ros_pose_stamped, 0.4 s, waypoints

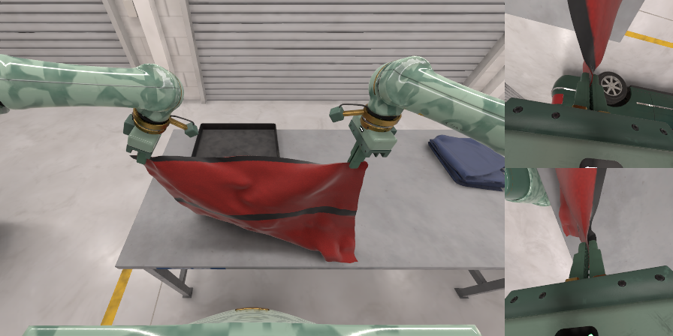R 452 -264 1155, 0 0 -100, 100 1 0, 4. L 452 276 1172, 0 50 -86, -100 1 0, 2. Base. Head 0 49. Camera 104 0 1530, 66 0 -75, 0 -100 0
right_pose: {position: {x: 0.4521, y: -0.2641, z: 1.1552}, orientation: {x: -0.705, y: -0.709, z: 0.002, w: 0.000}}
right_gripper: {position: 0.0038}
left_pose: {position: {x: 0.4523, y: 0.2764, z: 1.1720}, orientation: {x: -0.680, y: 0.685, z: 0.184, w: 0.185}}
left_gripper: {position: 0.0020}
base: {forward: 0.0000, left: 0.0000, turn_left: 0.000}
head: {pan: -0.002, tilt: 0.850}

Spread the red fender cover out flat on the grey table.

right_pose: {position: {x: 0.4523, y: -0.2640, z: 1.1894}, orientation: {x: -0.705, y: -0.709, z: 0.001, w: 0.000}}
right_gripper: {position: 0.0051}
left_pose: {position: {x: 0.4513, y: 0.2763, z: 1.2062}, orientation: {x: -0.679, y: 0.686, z: 0.184, w: 0.185}}
left_gripper: {position: 0.0000}
base: {forward: 0.0002, left: 0.0000, turn_left: 0.000}
head: {pan: -0.005, tilt: 0.850}
